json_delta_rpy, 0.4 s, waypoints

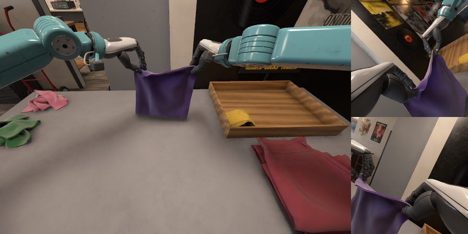R 648 -61 1082, 37 41 -83, 89 10 44, 0, tips 15 36 125, 21 49 125, 5 50 127. L 648 119 1082, 36 -31 -88, -67 57 -48, 2, tips 15 -37 125, 21 -54 126, 4 -54 126. Base. Head 0 43. Camera 187 0 1281, 73 0 -68, 0 -100 0

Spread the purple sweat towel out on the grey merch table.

{"right": {"position": {"x": -46.3, "y": 0.2, "z": -40.2}, "rotation": {"roll": -4.0, "pitch": -1.9, "yaw": -3.4}, "thumb": {"thumb_x": 3.8, "thumb_y": 33.5, "thumb_z": -16.3}, "index": {"index_x": -3.0, "index_y": -22.0, "index_z": -11.9}, "middle": {"middle_x": 0.2, "middle_y": -13.9, "middle_z": -8.1}}, "left": {"position": {"x": -46.4, "y": 0.8, "z": -40.9}, "rotation": {"roll": 1.9, "pitch": 2.0, "yaw": 1.9}, "grip": 0.00, "thumb": {"thumb_x": 4.8, "thumb_y": -34.0, "thumb_z": -16.6}, "index": {"index_x": -2.3, "index_y": 24.6, "index_z": -12.3}, "middle": {"middle_x": 0.7, "middle_y": 10.8, "middle_z": -6.1}}}
